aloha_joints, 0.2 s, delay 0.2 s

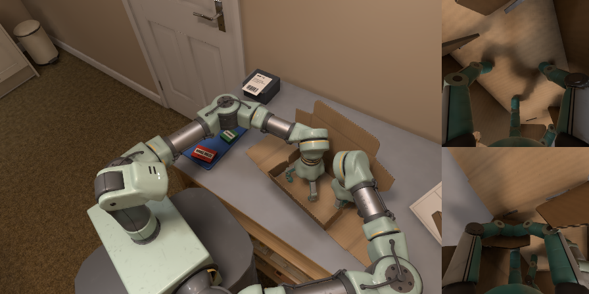R joints 86 32 -85 95 -137 108 84, 564 -155 35, 18 0 -98, -55 83 -11, 0, tips 0 -9 131, 5 0 132, -10 5 133. L joints 88 6 -91 79 -126 108 38, 518 -28 17, -1 0 -100, 100 0 -1, 89, tips 0 53 147, 46 -26 147, -45 -26 147. Torso joints 246. Base. Camera 62 -367 978, 27 55 -79, 79 -59 -14
[1.541, 0.113, -1.580, 1.372, -2.192, 1.890, 0.658, 0.62, 0.000, 0.053, 0.147, 0.046, -0.026, 0.147, -0.045, -0.026, 0.147, 1.503, 0.560, -1.478, 1.654, -2.390, 1.882, 1.466, 0.00, 0.000, -0.009, 0.131, 0.005, 0.000, 0.132, -0.010, 0.005, 0.133, 0.246, 0.000, 0.000, 0.000]

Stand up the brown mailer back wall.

[1.540, 0.101, -1.595, 1.349, -2.189, 1.892, 0.644, 0.63, 0.000, 0.054, 0.147, 0.044, -0.025, 0.148, -0.049, -0.025, 0.148, 1.444, 0.555, -1.482, 1.632, -2.409, 1.833, 1.473, 0.01, 0.000, 0.003, 0.123, -0.010, -0.006, 0.117, 0.008, -0.006, 0.117, 0.245, 0.000, 0.000, 0.000]
